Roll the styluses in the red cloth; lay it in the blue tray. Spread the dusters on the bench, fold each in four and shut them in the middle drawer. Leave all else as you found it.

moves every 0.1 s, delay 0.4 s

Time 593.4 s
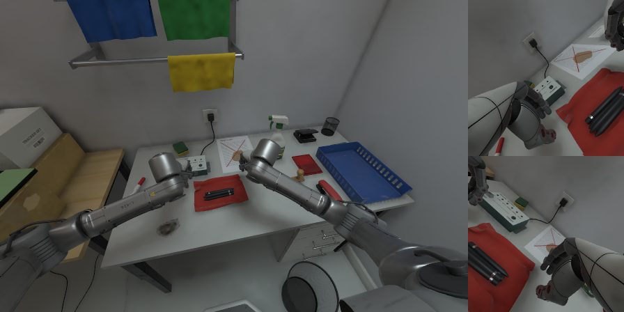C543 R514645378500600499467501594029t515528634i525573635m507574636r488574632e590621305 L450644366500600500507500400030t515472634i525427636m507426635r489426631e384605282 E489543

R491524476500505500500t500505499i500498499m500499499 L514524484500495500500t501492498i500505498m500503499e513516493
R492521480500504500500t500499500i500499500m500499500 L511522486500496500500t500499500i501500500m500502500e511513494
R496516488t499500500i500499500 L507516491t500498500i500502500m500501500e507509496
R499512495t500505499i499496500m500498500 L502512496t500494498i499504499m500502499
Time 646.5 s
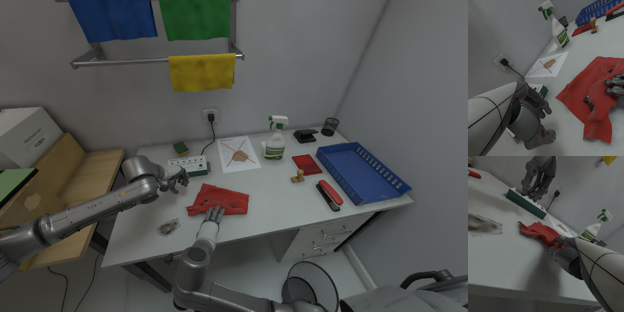C543 R476673320504598520518479596040t530605601i529655604m505667609r481657605e549648252 L443648360500600500453500412030t515473634i525427635m507426635r489426631e370596273 E489543

Rm500504495
Rm500503496
hold
hold
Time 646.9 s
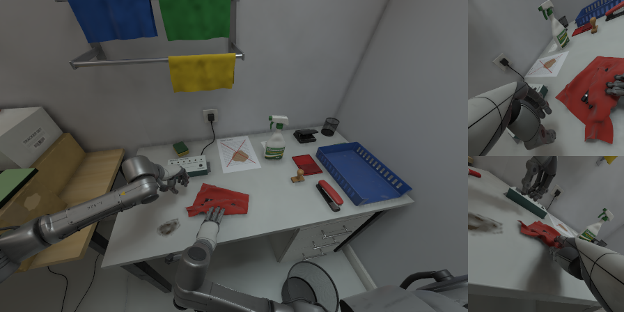C543 R476674319503598519518480596038t530605601i529655604m505663614r481657605e549648252 L443648360500600500453500412030t515473634i525427635m507426635r489426631e370596273 E489543

hold
hold
R501500502
R502501505
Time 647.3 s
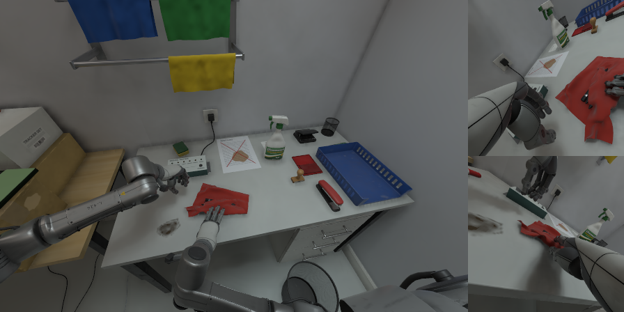C543 R476674319503598519518481596039t530605601i529655604m505666610r481657605e549648252 L443648360500600500453500412030t515473634i525427635m507426635r489426631e370596273 E489543

R502502507
R502502507
R502502507
R503502507
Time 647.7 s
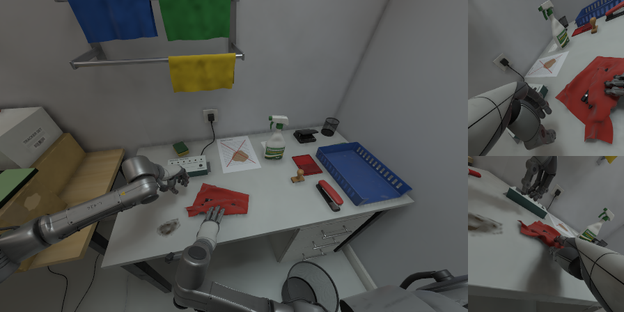C543 R476674320503598519518481596039t530605601i529655604m505666610r481657605e548648252 L443648360500600500453500412030t515473634i525427635m507426635r489426631e370596273 E489543

R503501507
R502501507
R502502507499500500500m500499501
R502502507
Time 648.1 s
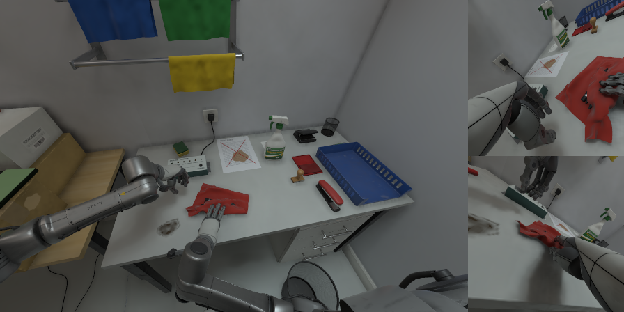C543 R476675323503598519518481596039t530605601i529655604m505666610r481657605e549648254 L443648360500600500453500412030t515473634i525427635m507426635r489426631e370596273 E489543

R502502507m500498502
R502501507i501500501
R503501507
R503501507m500497503
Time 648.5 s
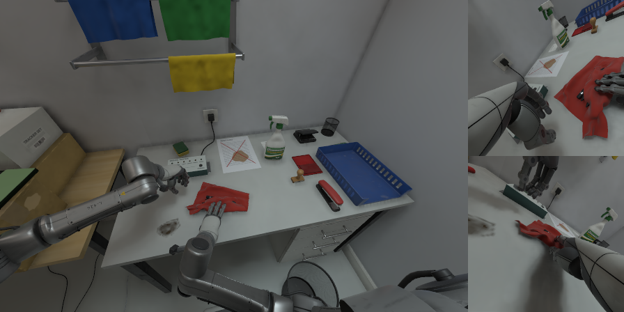C543 R477676326504598519518481597040t530605601i528655604m505667608r481657605e549648255 L443648360500600500453500412030t515473634i525427635m507426635r489426631e370596273 E489543

R503502507i500499501
R503502507m500497504
R502502505
hold
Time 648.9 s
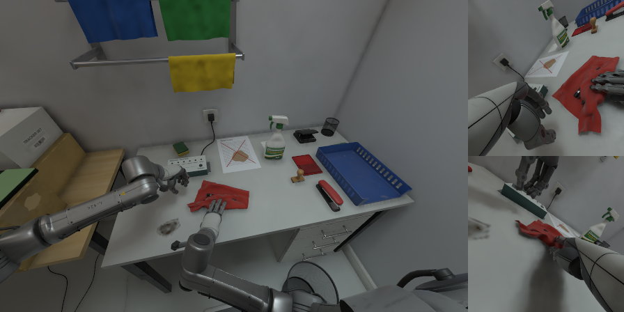C543 R477676329504598519518480596040t530605601i529656604m505667608r481657605e549648257 L443648360500600500453500412030t515473634i525427635m507426635r489426631e370596273 E489543

R501501500498499501500i500498501m500496505r500499501
Ri500498502
Rm500495505
hold
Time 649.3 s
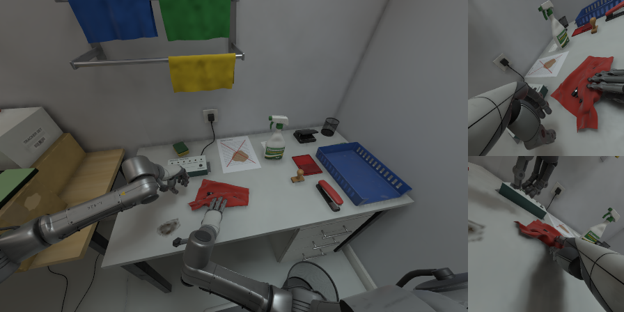C543 R478676332504598520518480596040t530605601i529656604m505667608r481657605e549648259 L443648360500600500453500412030t515473634i525427635m507426635r489426631e370596273 E489543

hold
hold
Rm501496505
R501500499 Lt500498500i499501500m500502500r500502500
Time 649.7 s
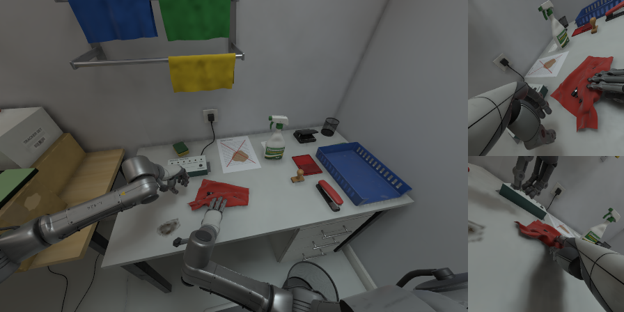C543 R478676332503598520517480596039t530605601i529655604m504666609r481657605e549648259 L442648360500600500453500412030t515473634i525427635m507426635r489426631e370596273 E489543

R502491498m501495506 L504499500500498500500m500501500r500503500
R502481497 L508499501500496500500t501492498i499504499m500502499
R501473497498500500500 L510499501500496500500t500498500i500502500m500502500
R504472498498501500500i500501499m500502497 L512499502500495500500t500496499i500502500r500504500
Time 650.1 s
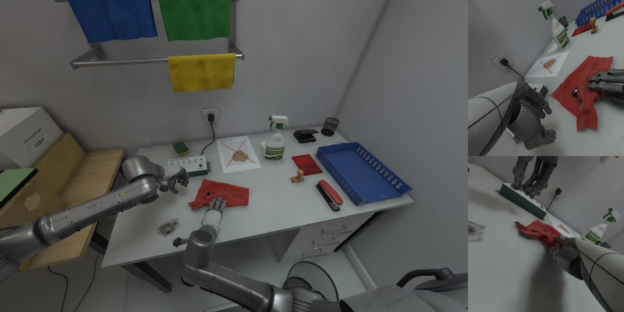C543 R478676332503598520517480596039t530605601i529655604m504666609r481657605e549648259 L442648360500600500453500412030t515472634i525427635m507426635r489426631e370596273 E489543

R516477505498499500500m500504496e506500508 L516500503500495500500t499503501i501499501m500500501r500502500e512506510
R531484513498498500500m500504496e521501511 L522500504499495500500t500499500i500503500m500503500r500504500
R540487519498497500500e529500512 L525500504499495501500t500498501i500505500m500505500r500505500
R541488519498497501500e529499510 L526501504499495501500m500505500
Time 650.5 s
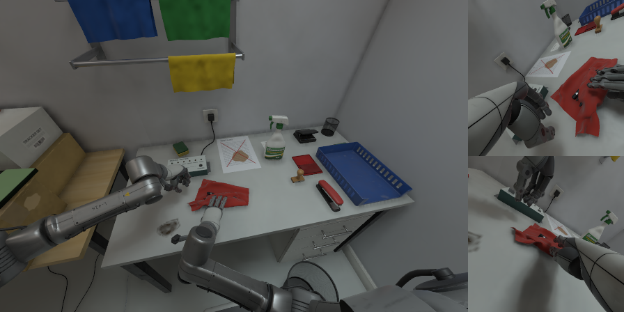C543 R478668331503598518517482597036t530605601i529654606m505661615r481656606e548648258 L445648361500600500457500410022t516468634i524430635m507428635r489429631e372598274 E489543

R540487519498496500500e529498511 L525501504500495501500t501497500i500504500m500505500
R539488518498496500500e529497511 L525501504499495500500t500496499m500501500
R539487518498497500500e529496511 L525500504499495500500t501487496i499507498m500504499
R540488518498497500500e529495511 L525501504499495501500t500498500i500501500m500501500
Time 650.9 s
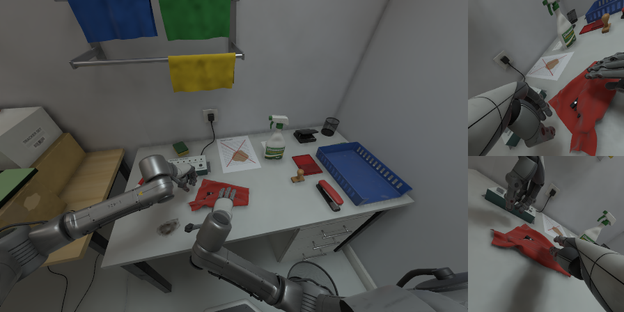C543 R490661336502599515514485598039t530605601i529655605m505666611r481656606e554648261 L453649362500600498464498407018t516467634i525433635m507432635r489434632e378601279 E489543

R540487519498497500500e529494511 L524501504500495501500t500497499i500502499m500502499
R540487519498497500500e529492511 L524501504500495500500t499506502i501497501m500500501
R539487518499497500500e529491511 L524501505499494500500t499502500i500499500m500501500
R539487518499497500500 L525501504499494501500t500496499i500502499m500502499
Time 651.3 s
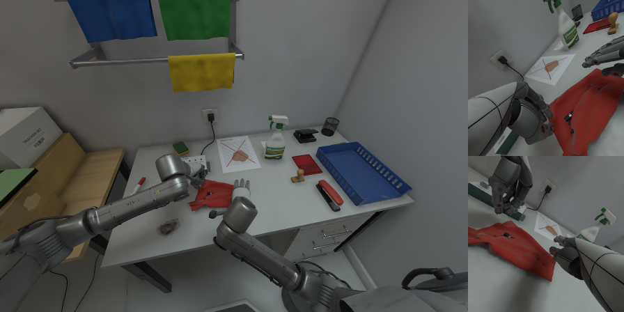C543 R506656344501599512509488599039t530605601i529655605m505666611r481656606e566646265 L463649364500600497471497404005t517458632i524439634m507436635r489436631e387605284 E489543

R539488518498497500500 L525501504499495501500t500501501i500499501m500500499
R537488518498497500500 L523500504500496500500m500499500
R523491511 L514500502500497500500i500498501m500498501
R509495503
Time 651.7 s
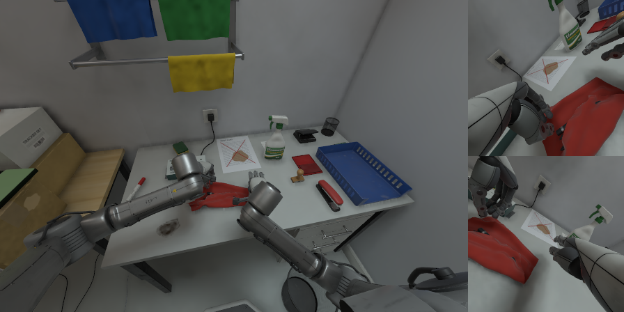C543 R522652352500600509504491600039t530605601i529655605m505666611r481656606e578643269 L473650367500600495479495402008t517462633i525437635m507437635r489436631e396607289 E489543

hold
hold
hold
hold
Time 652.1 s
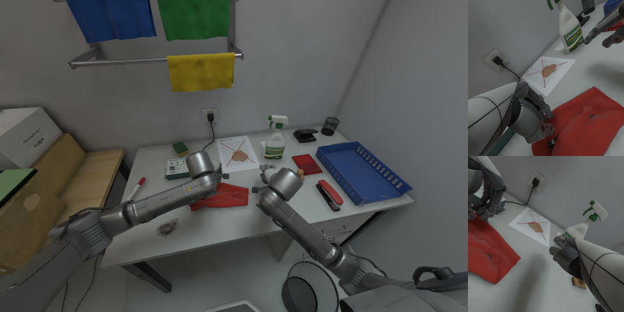C543 R533648357500600506501494600039t530605601i529655605m505666611r481656606e587640272 L480651368499600494484494401010t516462634i525436636m507437635r489436631e404609293 E489543

R499500499
L499499499
hold
hold
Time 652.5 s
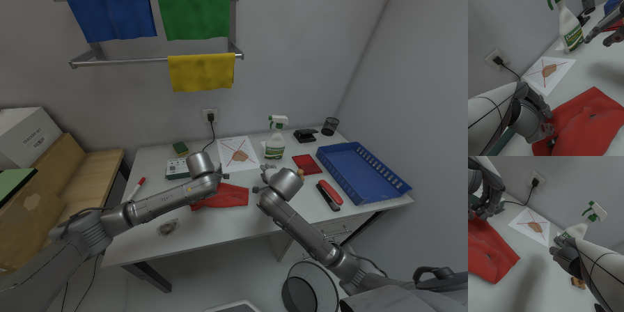C543 R534648357500600507501493600039t530605601i529655605m505666611r481656606e588640272 L480651368499600494484494401010t516463634i525436635m507436635r489436631e405609293 E489543

hold
Rt499497503i500498502
Rt494477520i499489512m500493507r501498502
Rt487442535i497477521m501481516r503488511
Rt482407530i497467524m501466520r505473520
Rt484409513i497469519m501456517r506470519
